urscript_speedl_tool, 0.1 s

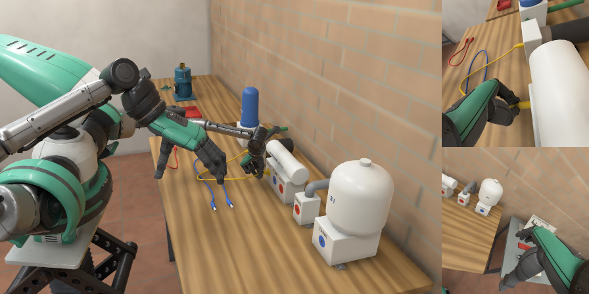R -65 356 595, 0 100 0, 100 0 1, 96, tips 15 -12 123, 21 106 124, 4 106 125, -13 107 122, -28 104 102. L 149 749 1230, 36 93 -5, 57 -26 -78, 0, tips 14 -44 121, 23 -51 126, 6 -48 124, -10 -43 56, -22 -42 51. Base. Camera 793, 0 45 89, 100 1 0

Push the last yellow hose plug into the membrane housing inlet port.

speedl(in_tool([0.000, 0.000, 0.000, 0.00, 0.00, 0.00]), a=5) # right
rq_move(0) # right
set_thumb([0.000, 0.000, 0.000]) # right
set_index([0.000, 0.000, 0.000]) # right
set_middle([0.000, 0.000, 0.000]) # right
set_ring([0.000, 0.000, 0.000]) # right
set_little([0.000, 0.000, 0.000]) # right
speedl(in_tool([0.000, 0.000, 0.000, 0.00, 0.00, 0.00]), a=5) # left
rq_move(255) # left
set_thumb([0.000, 0.000, 0.000]) # left
set_index([0.000, 0.000, 0.000]) # left
set_middle([0.000, 0.000, 0.000]) # left
set_ring([0.000, 0.000, 0.000]) # left
set_little([0.000, 0.000, 0.000]) # left
set_base([0.003, 0.002, 0.00])
